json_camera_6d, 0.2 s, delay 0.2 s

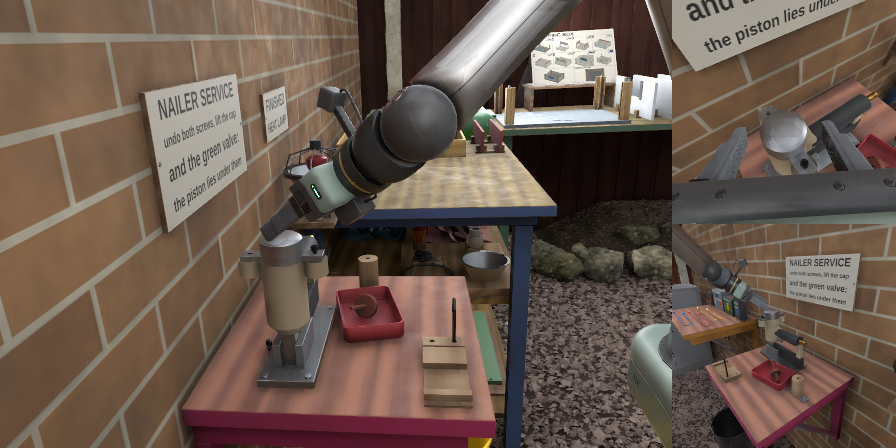R -54 -5 698, -62 44 65, 59 -29 75, 76. Camera 441, -6 -95 -32
{"arm": {"position": [-0.054, -0.005, 0.698], "rotation": [-0.515, -0.853, 0.081, 0.593, -0.286, 0.752], "gripper": 0.076}}

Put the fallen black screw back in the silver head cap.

{"arm": {"position": [-0.065, -0.024, 0.737], "rotation": [-0.394, -0.761, 0.516, 0.778, 0.023, 0.628], "gripper": 0.110}}
